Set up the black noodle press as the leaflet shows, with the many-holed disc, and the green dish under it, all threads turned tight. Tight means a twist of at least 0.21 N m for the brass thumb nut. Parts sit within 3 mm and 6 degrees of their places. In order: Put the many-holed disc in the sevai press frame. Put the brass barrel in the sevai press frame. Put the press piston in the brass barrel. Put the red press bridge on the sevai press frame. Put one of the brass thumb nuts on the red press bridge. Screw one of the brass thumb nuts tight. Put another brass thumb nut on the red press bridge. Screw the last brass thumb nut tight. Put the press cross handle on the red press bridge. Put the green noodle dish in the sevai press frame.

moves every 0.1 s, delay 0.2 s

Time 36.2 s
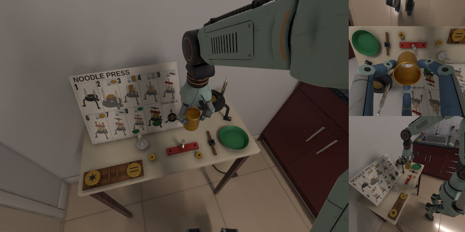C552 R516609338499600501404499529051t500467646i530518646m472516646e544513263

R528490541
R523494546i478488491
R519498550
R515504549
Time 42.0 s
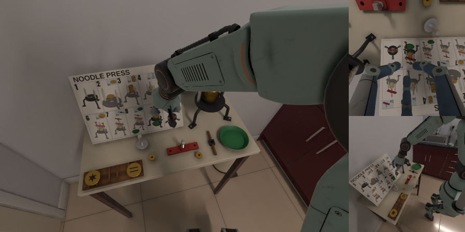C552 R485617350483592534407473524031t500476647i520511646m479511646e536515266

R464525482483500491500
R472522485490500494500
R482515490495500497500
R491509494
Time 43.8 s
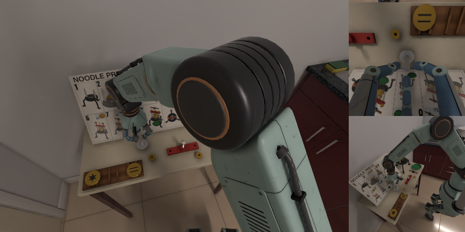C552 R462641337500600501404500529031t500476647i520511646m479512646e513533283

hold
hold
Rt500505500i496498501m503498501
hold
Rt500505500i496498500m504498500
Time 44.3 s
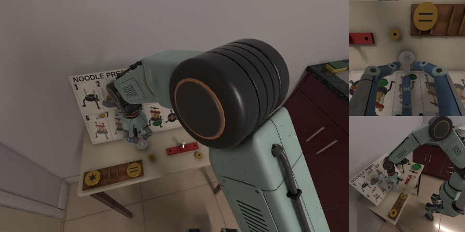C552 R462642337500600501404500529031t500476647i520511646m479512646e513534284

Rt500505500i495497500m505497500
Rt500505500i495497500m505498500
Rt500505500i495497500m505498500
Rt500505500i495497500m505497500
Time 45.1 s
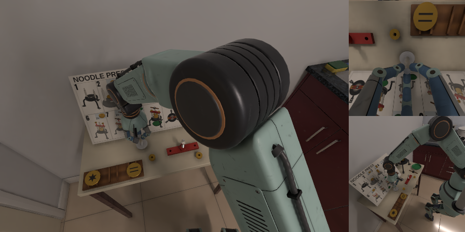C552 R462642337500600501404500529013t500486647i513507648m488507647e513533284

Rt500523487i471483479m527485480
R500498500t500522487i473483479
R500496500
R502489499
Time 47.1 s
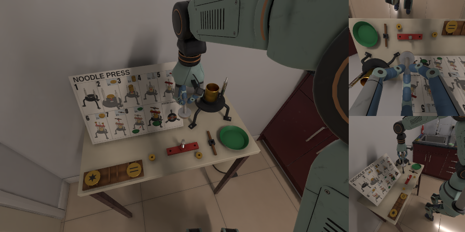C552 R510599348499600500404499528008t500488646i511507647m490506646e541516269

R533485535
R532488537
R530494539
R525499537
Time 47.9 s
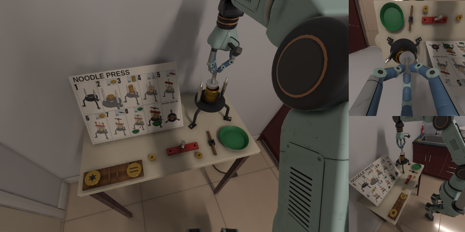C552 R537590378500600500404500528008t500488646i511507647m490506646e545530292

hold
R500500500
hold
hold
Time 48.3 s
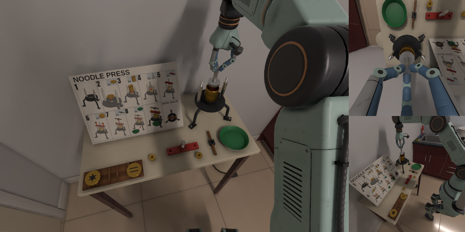C552 R539592381500600500404500528008t500488646i511507647m490506646e546533295

hold
R500502500
R500505500
R500509499
R500511499
R500511499
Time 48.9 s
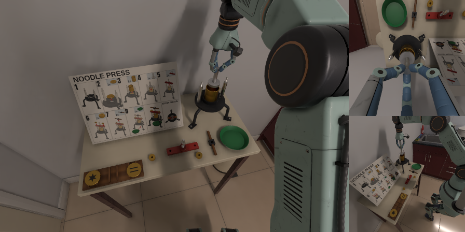C552 R540593381500600500404500528008t500488646i511507647m490506646e546533295

R500510500
R500511500
R500514500
R500519500
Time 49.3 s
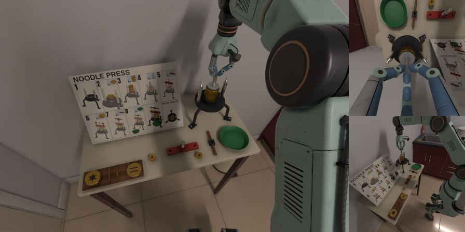C552 R540598381500600500404500528008t500488646i511507647m490506646e546533294

R500523500
R500526501
R500527501
R500526500
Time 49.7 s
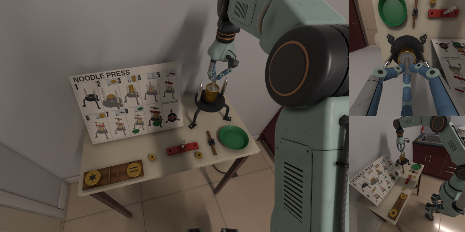C552 R540603381500600501404500528008t500489646i511507646m490506646e546533295

R500524500
R500521500
R500519500
R500515501
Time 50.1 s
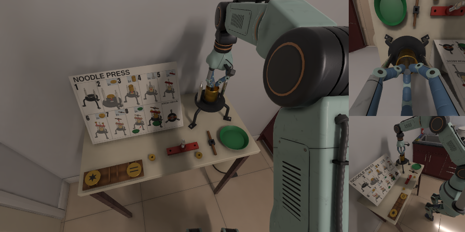C552 R539611381500600501404500528008t500489646i511507646m490506646e546534296

R500511500
R500510500
hold
hold
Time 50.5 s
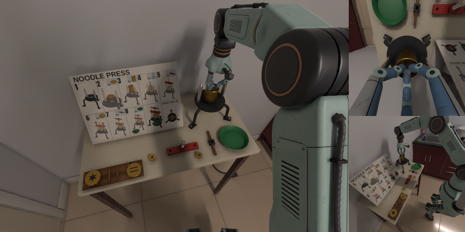C552 R540614381500600501404500528008t500489646i511507646m489506646e546534297

R499505499
R499501499t500522486i471483477m528484478
R500500500t500508496i489494494m511494494
Rt500499500i501500500m499500500
Rt500497500i502501500m498502500
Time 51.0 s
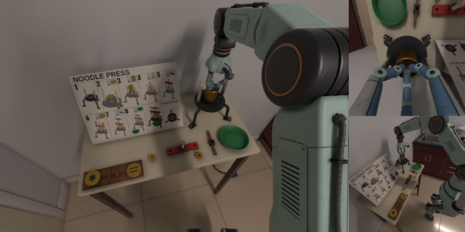C552 R539614381500600500404500528009t500488646i511507646m489506646e546534296

Rt500496500i504502500m497502500
Rt500495500i505502500m496503500
Rm496502500
Ri502501500m498501500
hold
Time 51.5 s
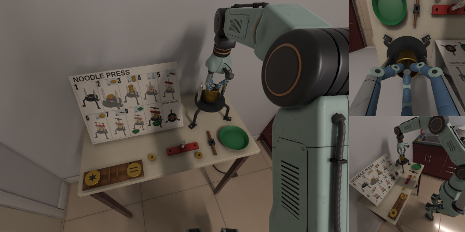C552 R540614381500600500404500528018t500483646i515509647m485509646e546534296

hold
R500496500
R499490499t500496500i503502500m497502500
R498483495501500500500
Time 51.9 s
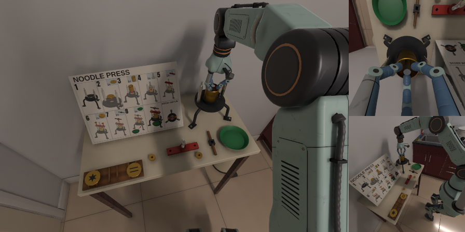C552 R540614381500600500404500528022t500481646i517510647m483510646e546534296

R497479489503500500500
R493481479508500501500
R489488471514500502500
R487498463519500503500
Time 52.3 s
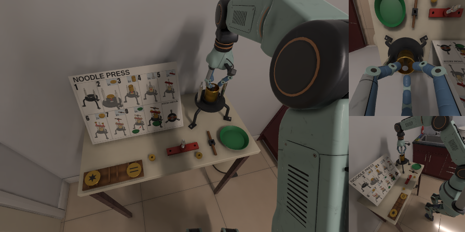C552 R538607377500600504404499528029t500477646i519511647m481511646e546530292

R484507458521500504500
R482513457517500504500
R481517459512500504500
R479521462505499503500
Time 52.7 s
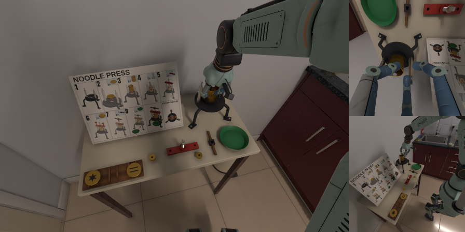C552 R532607362495595532405486526029t500477646i520512647m481512646e547514267

R478522464498499502500
R476524467491499500500
R475525471485500498500
R474527476480500496500
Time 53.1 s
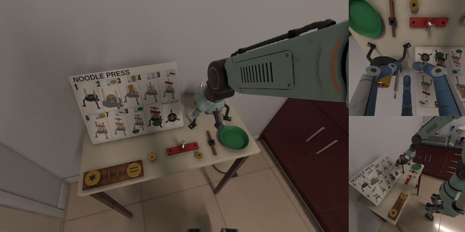C552 R522616346492593537405482525029t500477646i520512647m481512646e548509254

R475527480478500495500
R479526485482500496500
R482523489487500497500
R489515493493500498500
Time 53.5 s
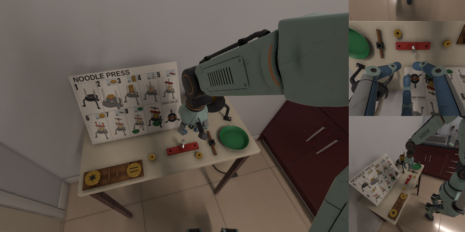C552 R511628335498600509404495528029t500477646i520512647m481512646e542513263

R495508497
hold
R500501500
R500500500
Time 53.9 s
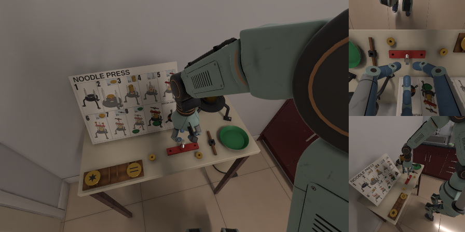C552 R507634332500600500404500529029t500477646i520512647m481512646e537517271

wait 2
R500503500
R500508501
R500514501
R500519501
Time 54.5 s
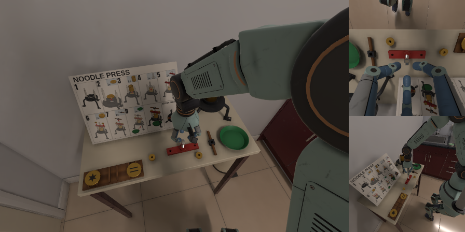C552 R507635332500600500404500529029t500477646i520512647m481512646e537517272

R500522500
R500522500
R500519500
R500516500
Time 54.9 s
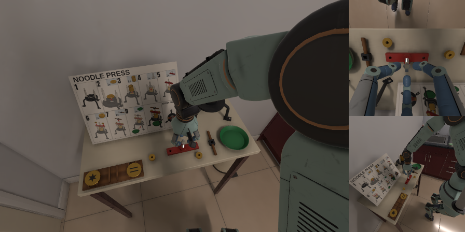C552 R507643332500600500404500529029t500477646i520512647m481512646e535520276

R500511500
R500506500
hold
hold
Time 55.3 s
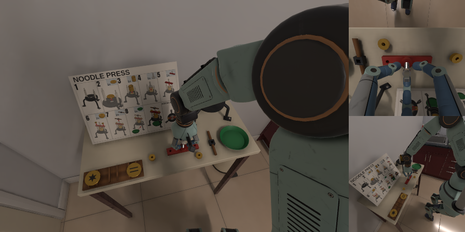C552 R507649332500600500404500529029t500477646i520512647m481512646e534523280

hold
Rt500504500i496497500m504498500
hold
Rt500504500i496497500m504497500
Rt500504500i495497500m504497500
Rt500504500i495498500m504497500
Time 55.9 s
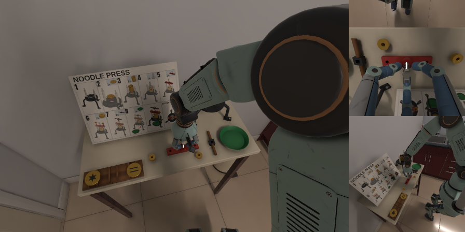C552 R507649332500600501404500529024t500480646i517510647m483510646e533523280

Rt500504500i495498500m504498500
Rt500504500i495497500m504498500
Rt500504500i495497500m504498500
Rt500502500i499499499m504497500
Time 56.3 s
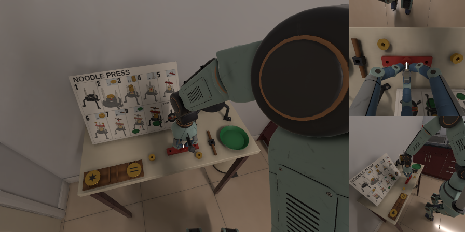C552 R507649332500600501404500529013t500485646i512507647m487507647e533523280

Rt500499500m504497500
Rt500501499i496498498m501499499
Rt500508496i488493494m508496495
Rt500513494i483490490m513493491
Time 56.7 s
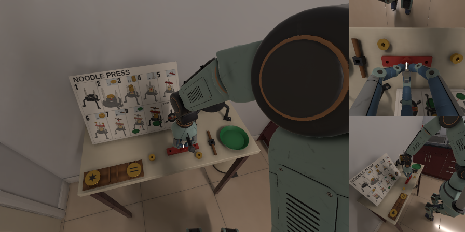C552 R507649332500600501404500529009t500486647i511507647m491505647e533523280

Ri483490490m514492491
R501498500t500512494i484489490
R501495500m514492491
R501487501t500513493i483488489m515492490
R502477504t500515492i481487487m517491488
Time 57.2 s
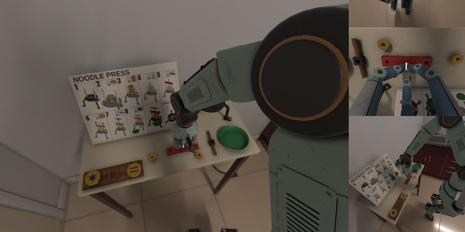C552 R507649332500600500404500529006t500488646i509506647m492505646e534523280

R505465509t500516492i480486486m519490487
R509457515
R512455519t500516491
R515455522
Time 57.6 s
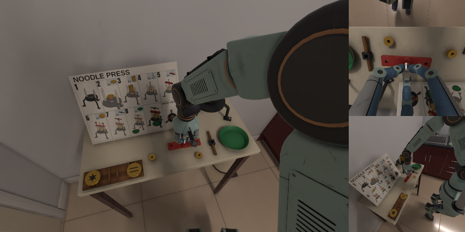C552 R509640334500600501404500529005t500488646i509506647m492504646e536520276

R516456525
R518457528
R519458530
R520460531501500500500
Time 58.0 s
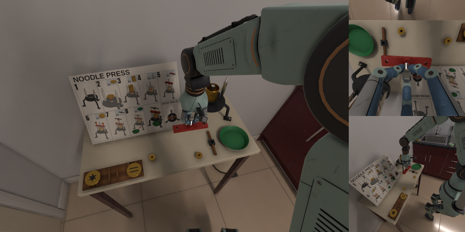C552 R515620344500600500404500528005t500488646i509506647m492505646e541517272

R522462533i480485485
R522464534
R523468536
R524471538
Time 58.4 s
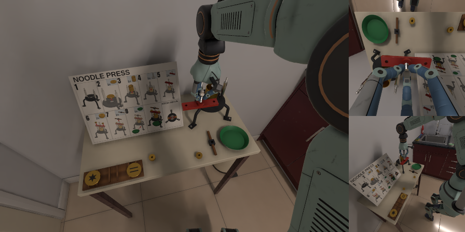C552 R524602357500600501404499528005t500488646i509506647m492505646e543518275

R523478537
R521485533i481484485
R517492525
R510497515
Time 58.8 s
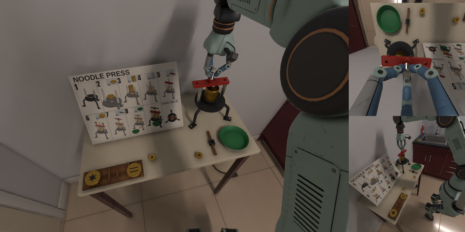C552 R534590373500600501404499528005t500488646i509506647m492505646e545526287

R505499507
hold
R500499500
hold
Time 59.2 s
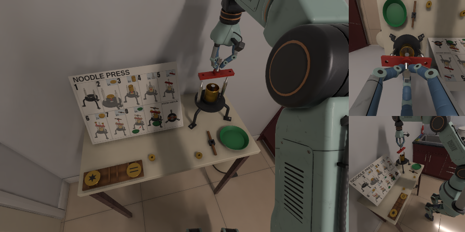C552 R540588381500600501404499528005t500488646i509506647m493504646e546533294

hold
hold
R500501500500499500500
R499503500499498500500
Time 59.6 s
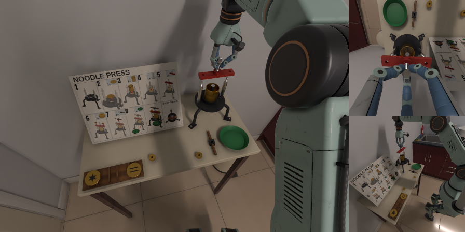C552 R540588381500600501404500528005t500488646i509506647m493504646e546533294

R499505501497498501500
R499506501497497501500
R500507500498497501500
R500507500i481483485m517490488
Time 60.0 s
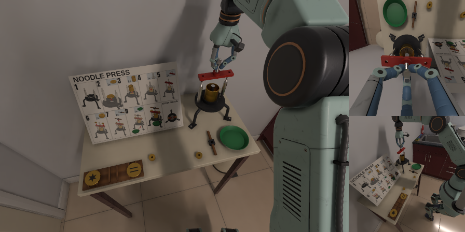C552 R539590382499600499403500526005t500488646i509506647m493504646e546534296

R500506500499499500500
R500506500
R500508500
R500511500
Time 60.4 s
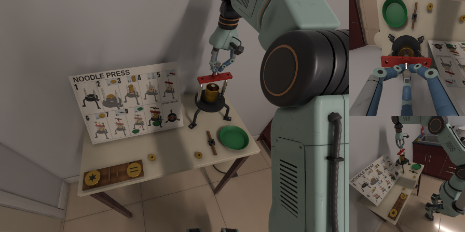C552 R539593382499600497403499523005t500488646i509506647m492504646e546536297

R502513500
R501512500
R500506500
R500503500
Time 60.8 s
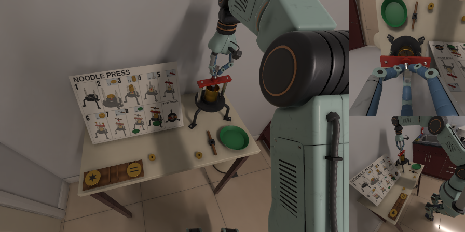C552 R539597382499600496403500523005t500488646i509506647m493504646e546536297

R500501500
hold
hold
R500502500t500508496i490491494m509495495
Rt500501500i499500500m501500500
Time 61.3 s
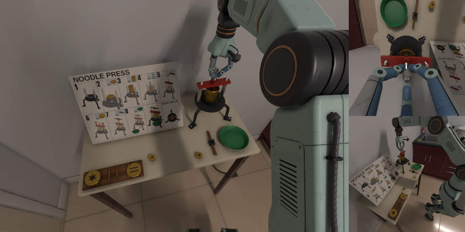C552 R539599382499600497403499523006t500487646i509506647m492504646e546536298

Rt500498500i502501500m498501500
Rt500496500i504502500m497502500
Rt500490500i511505499m490506500
Rt500489500i511505499m489506500
Rt500495500i507504499
Ri502501500m496502501
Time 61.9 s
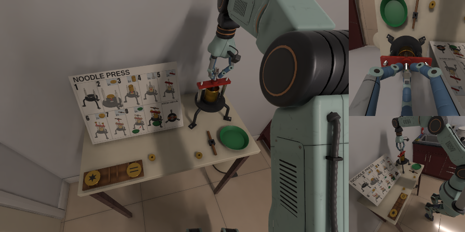C552 R539600382499600497403500523021t500480647i516509647m486508646e546536297

hold
hold
hold
R500495500
R500488499
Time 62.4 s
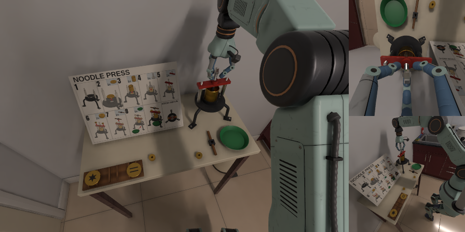C552 R539600382499600497403500523030t500477646i520512647m480511647e546536297

R499479498
R498473495501500500500t500494500i505503500m495503500
R497474486504500500500
R495480477507500501500t500496500i504502500
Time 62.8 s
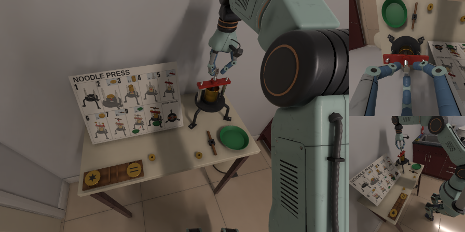C552 R539593381499600497403499523030t500477646i520512647m480511647e546535297

R493493469513500502500
R491506464518500502500
R491516461520500502500
R491525459521500503500
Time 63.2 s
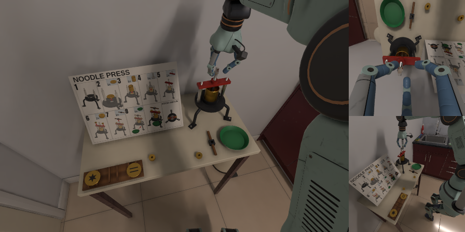C552 R536587371497599513403494523041t500472647i525514647m475514647e547522281

R492531459517500503500
R492534461511500503500
R491536465506500502500
R492536466502500502500
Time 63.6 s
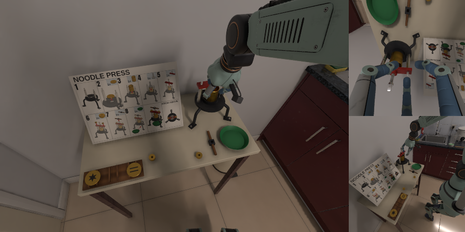C552 R532598354493592540403484520041t500472647i525514647m475514647e549509253

R492537467498499501500
R492538469493500500500
R492539472487500498500
R493539475482500497500
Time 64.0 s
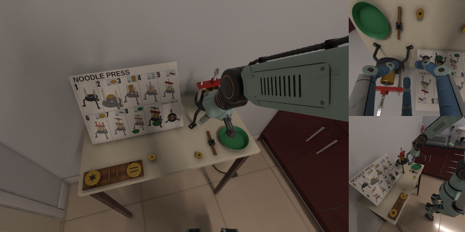C552 R528615340491591541404482519041t500472647i525514647m475514647e550507245

R494541478479500496500
R495543481479500495500
R496540486483500496500
R497534491489500498500
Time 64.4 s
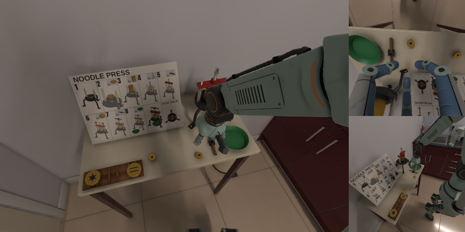C552 R526633328496599515403493523041t500472647i525514647m475514647e547510256

R498525494494500499500
R499514497
R500506499
R500502500
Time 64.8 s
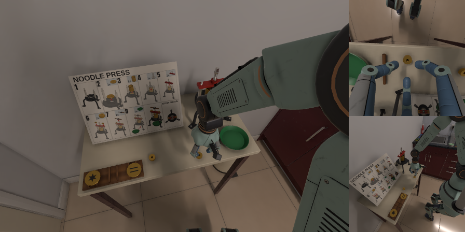C552 R525646324500600500403500524041t500472647i525514647m475514647e542516271

hold
R500500500
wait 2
R500503500
R500508500
R499514500
